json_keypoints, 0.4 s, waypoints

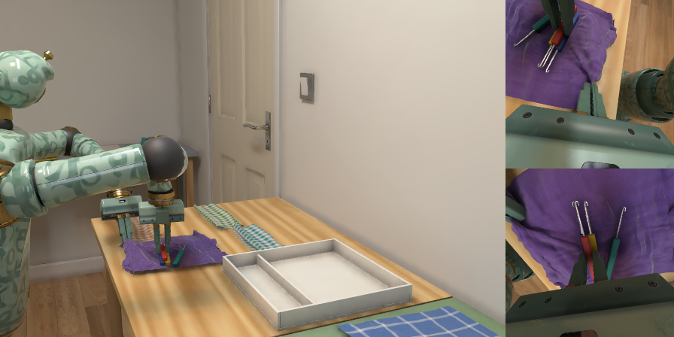R 490 -10 29, -1 0 -100, 99 -16 -1, 12. L 418 99 24, 0 -61 -79, -100 -1 1, 2. Base. Camera 189 -1307 521, 39 90 -21, 92 -40 -1
{"right": {"points": [491.1, -10.7, 149.5, 474.4, -7.8, 29.6, 506.2, -13.0, 29.4]}, "left": {"points": [418.6, 172.2, 118.6, 407.4, 98.5, 23.9, 429.3, 98.6, 23.7]}, "base": [0.0, 0.0, 0.000]}

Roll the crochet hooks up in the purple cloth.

{"right": {"points": [488.0, -9.6, 150.0, 472.6, -7.0, 30.1, 501.8, -11.7, 29.9]}, "left": {"points": [418.5, 172.2, 118.6, 406.3, 98.5, 23.9, 430.3, 98.6, 23.8]}}
